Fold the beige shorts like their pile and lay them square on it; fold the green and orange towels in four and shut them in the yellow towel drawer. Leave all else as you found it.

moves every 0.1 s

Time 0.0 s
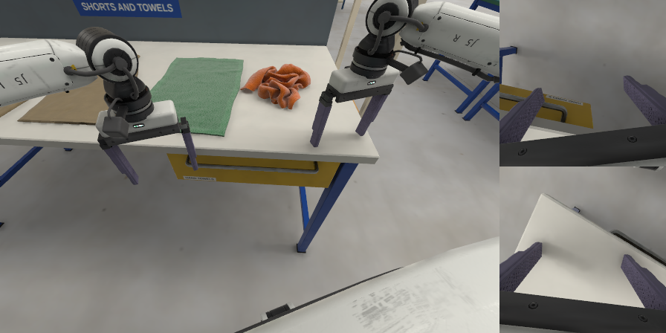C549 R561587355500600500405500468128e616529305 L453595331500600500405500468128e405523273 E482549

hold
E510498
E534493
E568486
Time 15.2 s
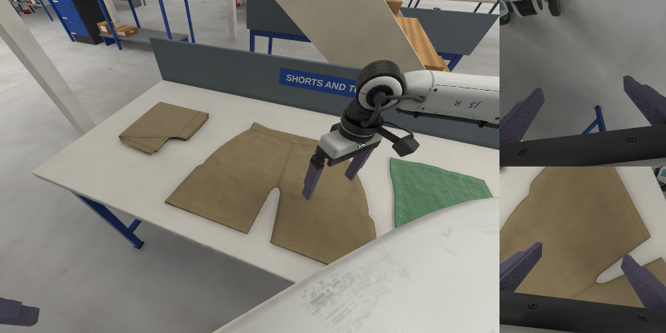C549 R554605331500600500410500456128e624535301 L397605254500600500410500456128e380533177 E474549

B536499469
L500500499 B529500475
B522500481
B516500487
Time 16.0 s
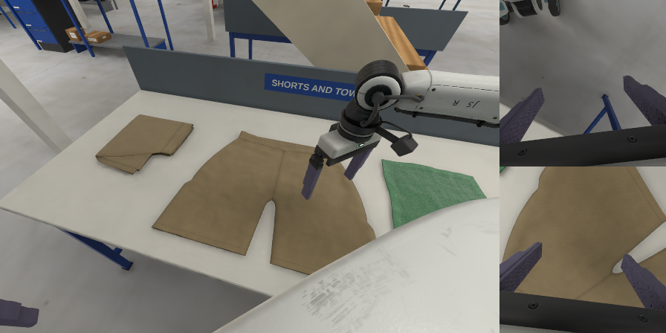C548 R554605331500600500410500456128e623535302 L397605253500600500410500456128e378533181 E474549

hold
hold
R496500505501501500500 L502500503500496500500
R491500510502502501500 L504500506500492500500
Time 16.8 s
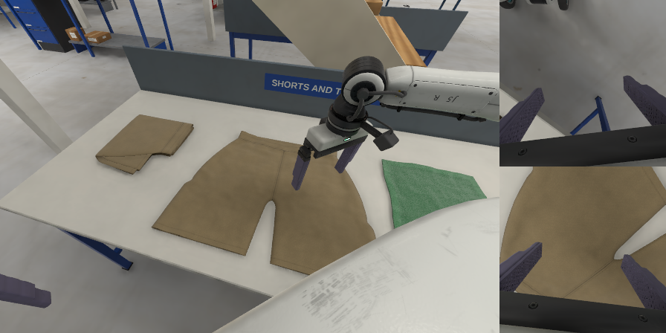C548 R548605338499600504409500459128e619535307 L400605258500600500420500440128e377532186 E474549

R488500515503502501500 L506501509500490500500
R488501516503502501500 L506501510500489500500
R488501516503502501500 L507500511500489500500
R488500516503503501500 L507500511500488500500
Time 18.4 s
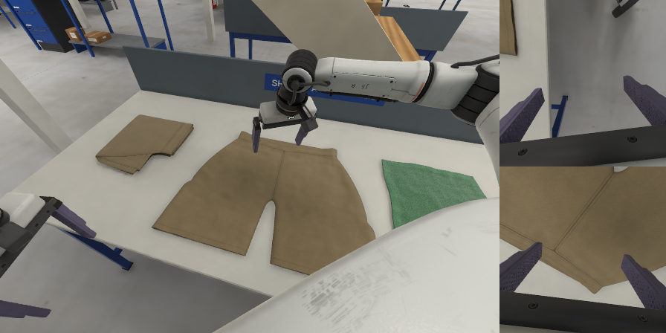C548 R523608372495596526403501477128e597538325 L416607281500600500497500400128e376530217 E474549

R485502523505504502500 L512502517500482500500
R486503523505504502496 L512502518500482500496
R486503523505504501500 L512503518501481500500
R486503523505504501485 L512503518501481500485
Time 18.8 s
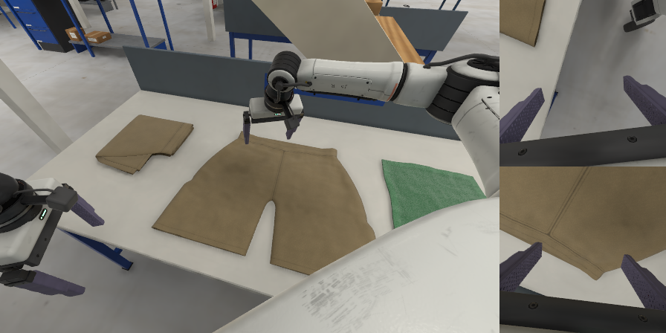C548 R517609382495594533401501483128e590539328 L421609289500600500525500403128e379530227 E474549

R487504522505504501500 L512504518500482500500
R488505521505504501475 L512506518500483500475e508499520
R488507521505504500500 L511508517501483500500
R488508521505503500490 L511509517501483500490
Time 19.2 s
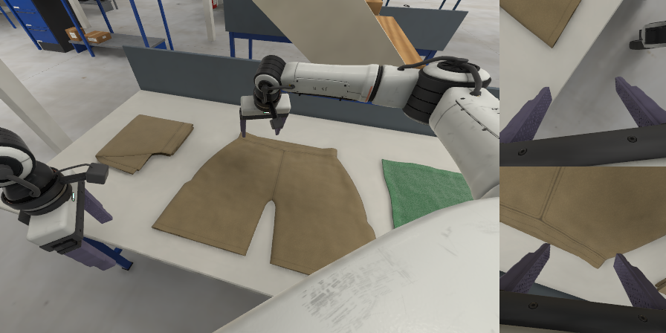C548 R511611391496592540401501489094e582541331 L426611297500600500549500413094e382530236 E474549

R489509520505503500500 L511510517500483500500
R491510519504504500491 L511511517500484500491
R490510518504503501500 L511512516501485500500
R490510517504503501492 L510513515501486500492
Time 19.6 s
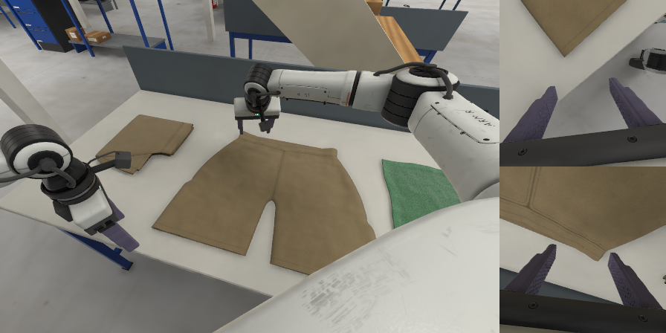C548 R507616400498589545400501494076e574544332 L431616304500600500569500427076e387533244 E474549

R492510516504503500500 L509512514500486500500
R493510515504503500493 L509512514500486500493
R493510515504503500500 L509512513501487500500
R493511514504502500493 L509512513501488500493
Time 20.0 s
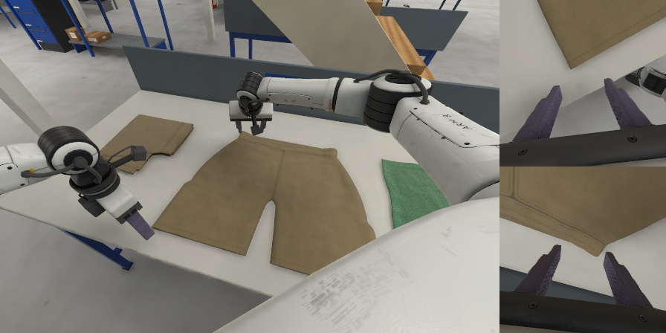C548 R504620406500587550400501499062e566547333 L434622310500600500582500443062e391537250 E474549

R493510513503502500500 L508512512500489500500
R494510512503502501494 L508512512500489500494
R494509512503502501500 L507511512501490500500
R495509511503502500494 L507511511501490500494
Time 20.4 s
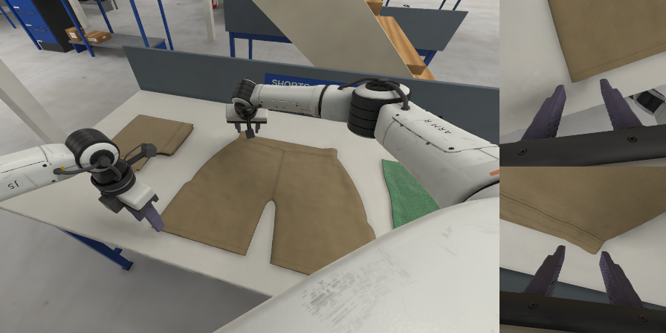C548 R501624411501585553400500502056e560550332 L437626315500600500589500455056e396540255 E474549

R495509511503502500500 L507510510500490500500
R496509511503502500495 L507510510500491500495
R496508510502502500500 L507510510500491500500
R496507509502502500500 L506509509500492500500
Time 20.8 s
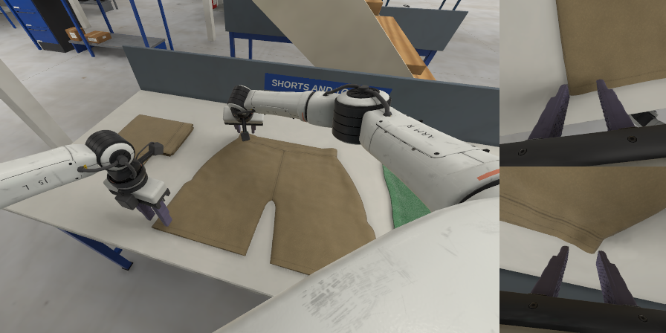C548 R499628416503583556400500505045e553552331 L441631320500600499596500470045e400543259 E474549

R497505505 L503506505500495500500
L501502502
hold
L500500500501500500500
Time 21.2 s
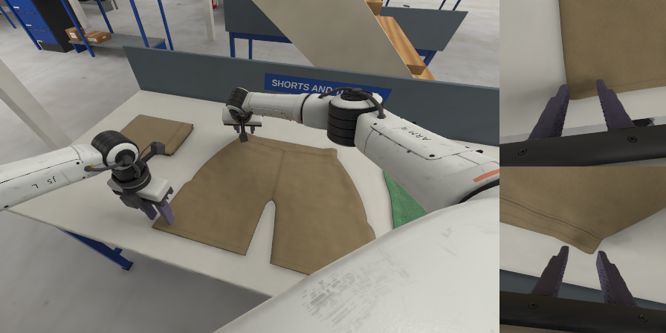C548 R498629417504582557400500506045e550553331 L441632321500600499596500473045e402544261 E474549

L500500500
hold
R500500501 L500500500
R500505501 L500505499
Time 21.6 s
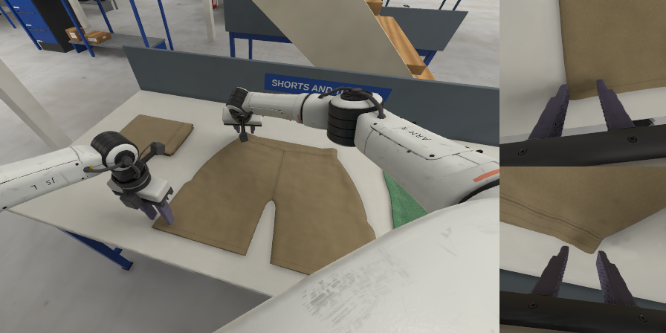C548 R499629417503582557400500506045e550553331 L441632321500600500596500473045e401544260 E474549

R499510501 L500510498
R500512501 L500512498
R500511501 L501511498
R500507500 L501507499
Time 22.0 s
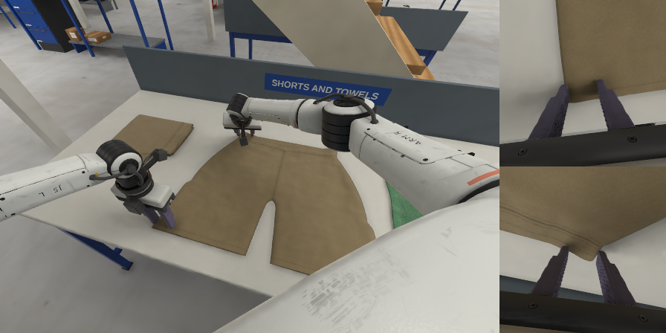C548 R498634417503582557400500506045e548555330 L441637320500600500596500473045e402546260 E474549

R500503500
L500500500
hold
hold
L500501500
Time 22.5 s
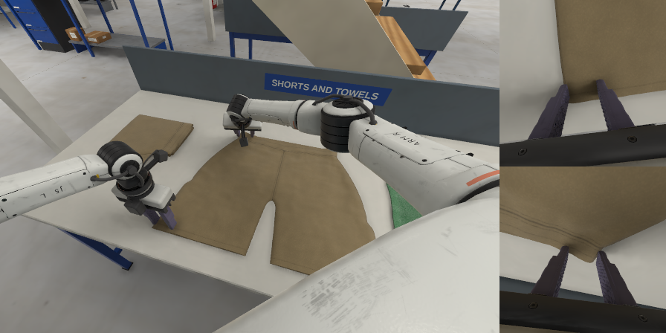C548 R498635418503582557400500506045e548556330 L442637320500600500596500473045e402547260 E474549

L500502500
L500503500
L500503500
L500503500
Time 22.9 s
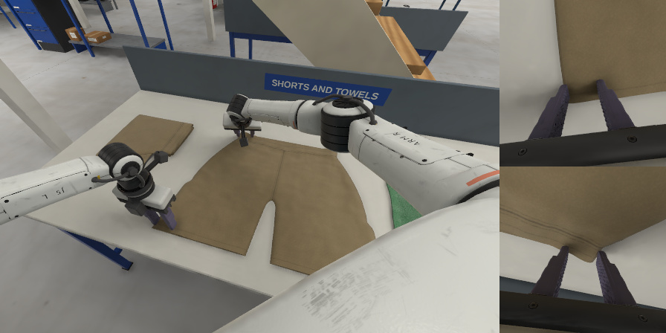C548 R498634418503582557400500506045e548556330 L442638320500600500596500473045e402547260 E474549

hold
R500500500 L500502500
L500503500500500500493
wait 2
L500503500500500501504
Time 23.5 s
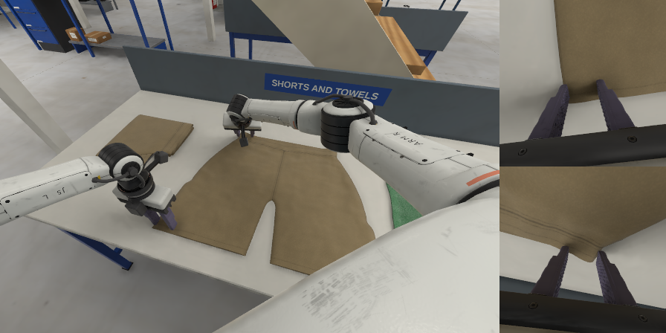C548 R498634418503582557400500506045e548556330 L442639320501600500596499473039e402548260 E474549

hold
hold
L499503500500500500494
L500503499
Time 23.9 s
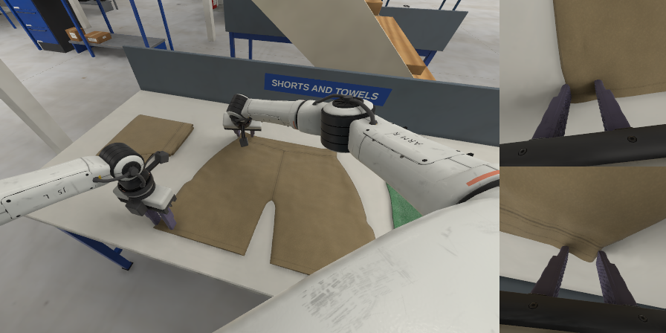C548 R498634418503582557400500506045e548556330 L442639320500600500596500473039e402547260 E474549

L501503499500500500490
L502503499
L502503499500500501492
L503503498
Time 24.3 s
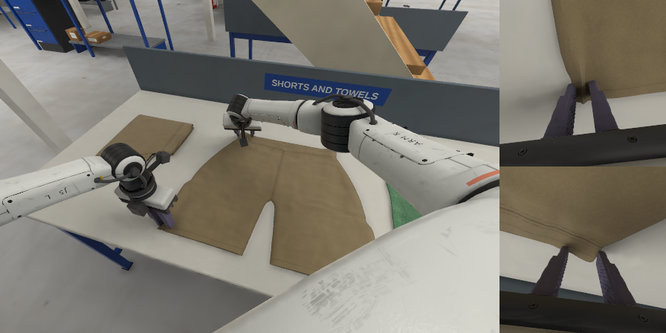C548 R498634418503582557400500506045e548556330 L443639320500600500596500473022e402548261 E474549

L502503498500500500495
L503503498
L502503498499500500493
L503503498
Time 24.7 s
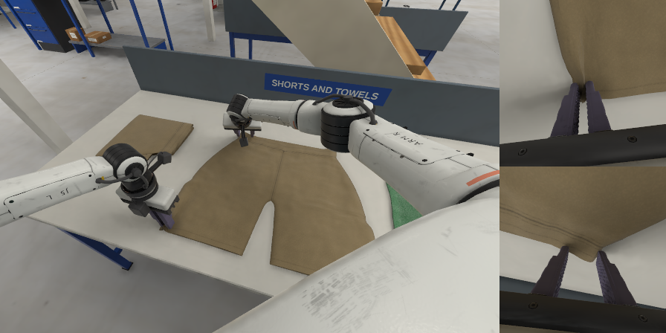C548 R498634418503582557400500506045e548556330 L444639320500600500596500473011e403548261 E474549

L503503498500500500496
L503503498
L502504498
L503503498
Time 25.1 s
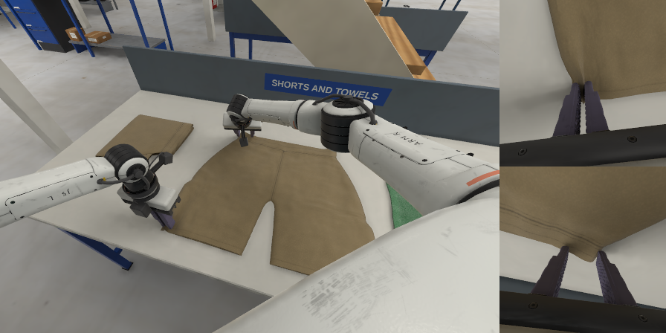C548 R498634418503582557400500506045e548556330 L444639319500600501596500473008e403548261 E474549

L503503498499500500500
L503503498
L503503498
hold
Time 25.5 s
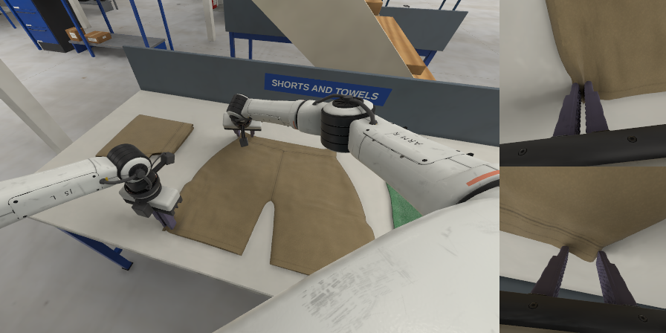C548 R498634418503582557400500506045e548556330 L445639319500600500596500473008e403548261 E474549

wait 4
R500501500
R500502500
R500503500
R500504500
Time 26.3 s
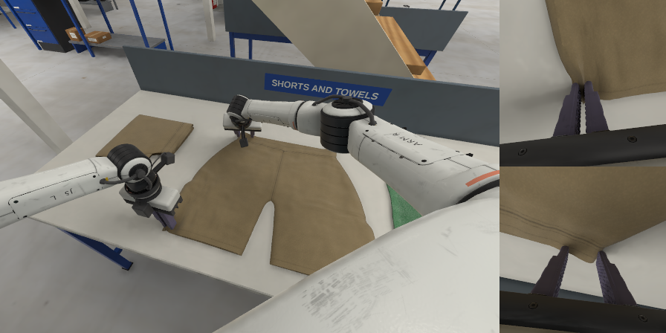C548 R498635418503582557400500506045e548556330 L445639319500600500596500473008e403548261 E474549

R500504500
R500503500
R500503501
R500503501
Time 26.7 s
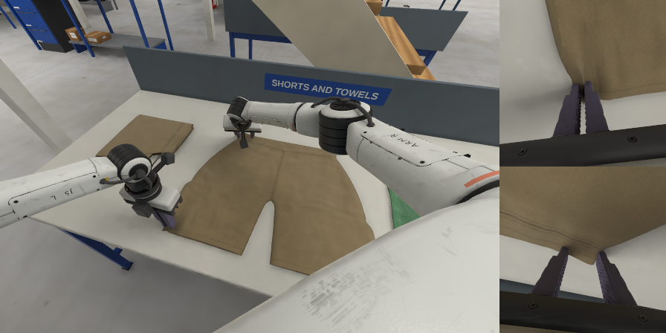C548 R498636418503582557400500506045e547557329 L445639319500600500596500473008e403548261 E474549

hold
R500502500
R500503500
hold
R500502500500500500493
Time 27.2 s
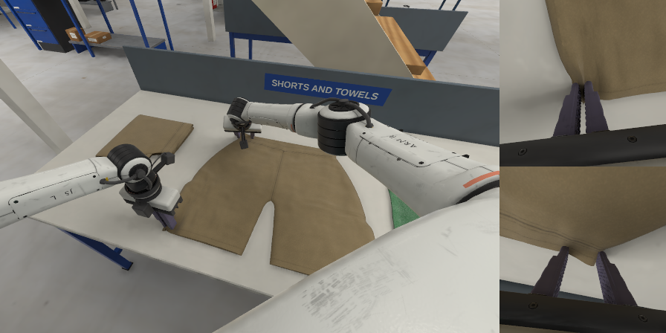C548 R498637418503582557400500506045e546557329 L445639319500600500596500473008e403548261 E474549

R500503500
hold
R500503500500500500504
hold
R500504500
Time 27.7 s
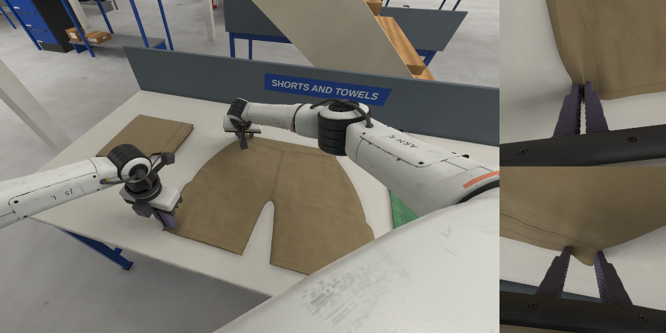C548 R498637418504582558400500506038e546557329 L445639319500600500596500473008e403548262 E474549

R500504499500500500495
R502503499
R503504499499500500490
R504504499
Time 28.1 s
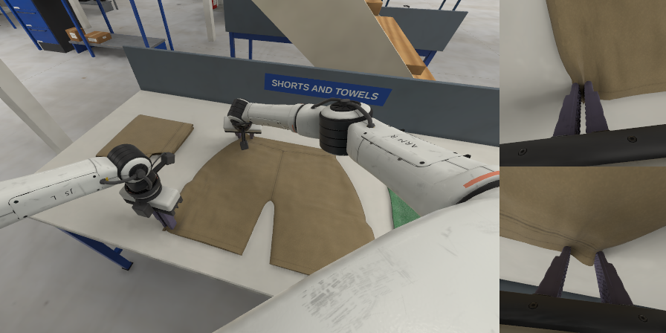C548 R499637418503582558400500506039e547557329 L446639319500600500596500473008e403548262 E474549

R504504499499501500490
R504504499500500500492
R505504499500500500490
R505504499499500500494
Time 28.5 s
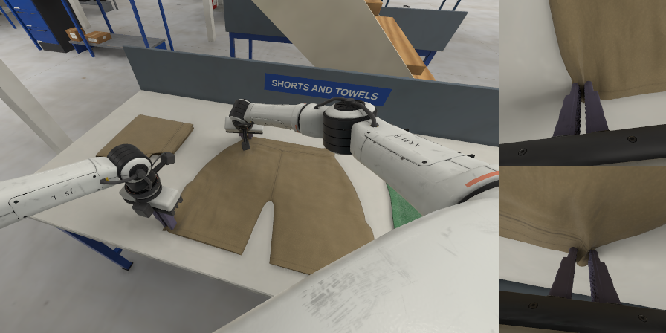C548 R500637417503581558400500506020e549557330 L446639319500600500596500473008e403548262 E474549

R505504499499501500490
R505504499
R504504499499500499497
R505504499
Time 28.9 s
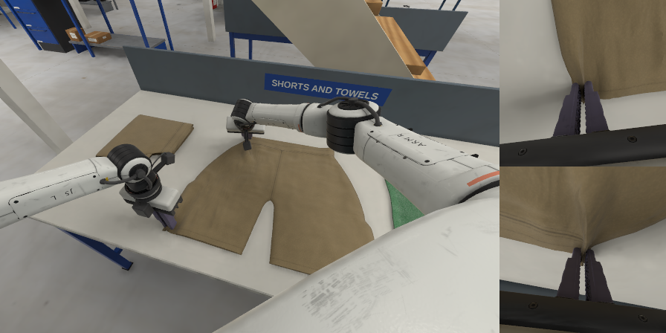C548 R501637417503582558400500506008e551557330 L446639319500600500596500473008e403548262 E474549

R505504499
R505504499
R505504499
R506504500
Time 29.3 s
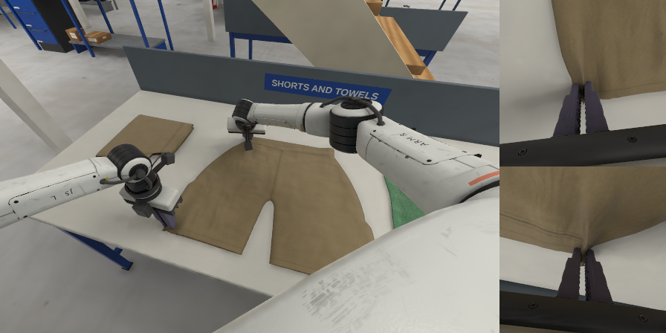C548 R502637416503582557400500506008e552557330 L446639319500600500596500473008e404548262 E474549

R505504500
hold
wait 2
R503503500
hold
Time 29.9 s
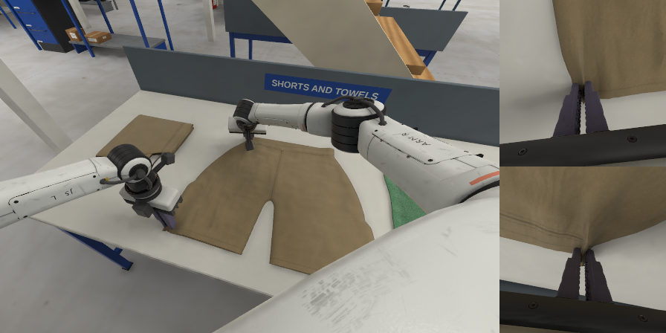C548 R503637416503582557400500506008e553557330 L446639319500600500596500473008e404548262 E474549

hold
hold
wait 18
R503498500500501500500 L501496498499500499500
R503492500499501500500 L502490498
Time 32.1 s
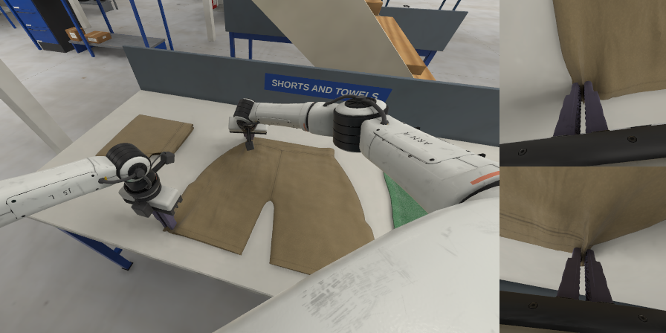C548 R503636416503582557400500506008e554556330 L446637319501600500596499473007e403547261 E474549

R503487500499501500500 L503485499499500498500
R503485500499502500500 L504483500
R504485500 L504482499499500498500
R505485499499501500500 L505482500499500498500
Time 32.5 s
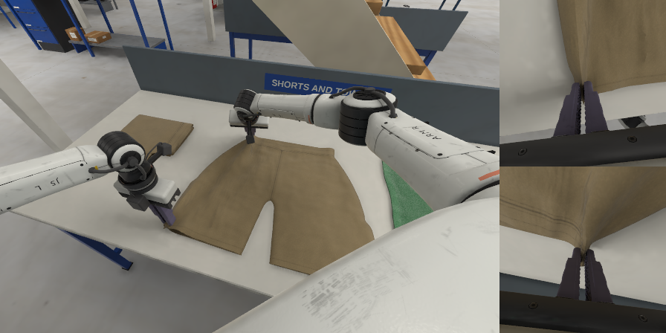C548 R505630416504583556400500508008e556553331 L448630318504600499596496473007e402544261 E474549

R507484499498501500500 L507481500499500498500
R508483498498501500500 L510480499499500498500
R511482497499502500500 L513479499499500498500
R514481497499502500500 L516479499499500498500
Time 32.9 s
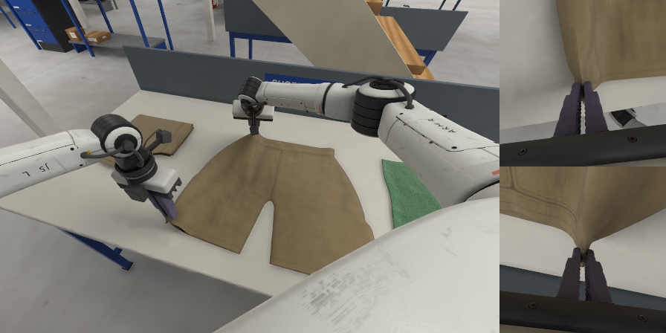C548 R509622415506584554401500511008e561549332 L452621318506600498596493473007e402541261 E474549

R516482496498501500500 L519479499499500498500
R517483495498501500500 L520479500499500497500
R520484494498502500500 L522480499499500497500
R522486493498502500500 L525481498499500497500
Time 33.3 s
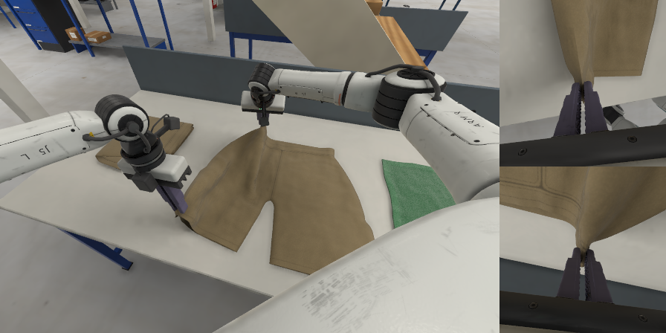C548 R517615412506586551401500513008e570545333 L462612318511599496596489473007e405537264 E474549

R523487493498502500500 L526481497
R525489493 L527483497500500498500
R526491493498502501500 L528485497499500497500
R527493493 L528486497499500497500
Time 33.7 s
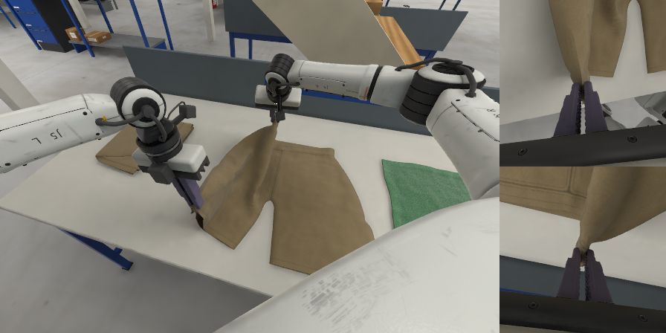C548 R528610409507587549401499515008e581542331 L474605317514599495595485474007e409535267 E474549

R527494493498501501500 L528487497499500498500
R527496492498502501500 L528489496499500498500
R526498492 L527491496500500497500
R525500493499501502500 L525493496
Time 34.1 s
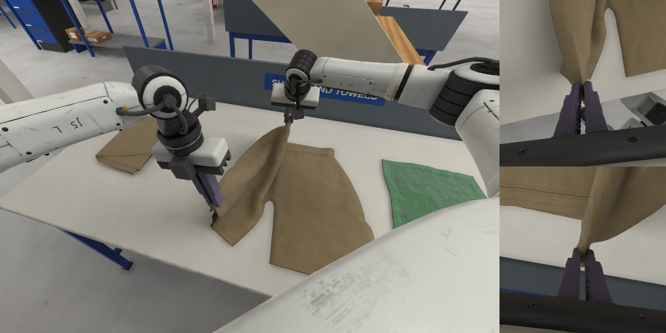C548 R539609406507588547401498517008e591540327 L485600315517598495595482474007e415533271 E474549

R523501494499501503500 L523494496500500498500
R521502494499501504500 L522494496499500498500
R519503494499501504500 L520495496
R517504495499501503500 L519496496500500499500
